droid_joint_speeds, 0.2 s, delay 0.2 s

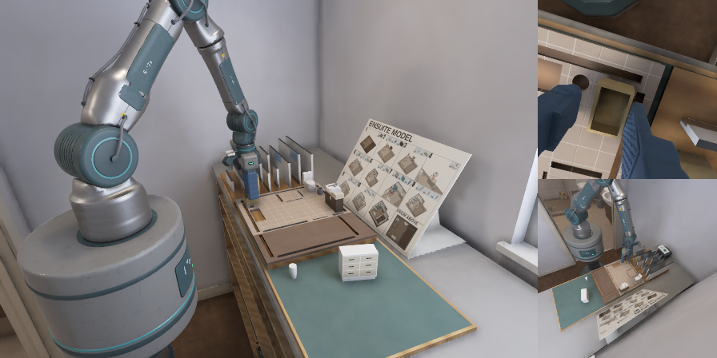R joints -48 38 120 0 21 35, 339 344 71, 0 1 -100, -22 98 1, 42. Torso joints 233. Base. Camera 345 -672 562, 6 91 -41, 99 -9 -7

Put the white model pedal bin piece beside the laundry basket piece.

[0.38, -0.25, 0.31, 0.00, -0.06, 0.01, 0.61, 0.000, 0.000, 0.000, 0.00]
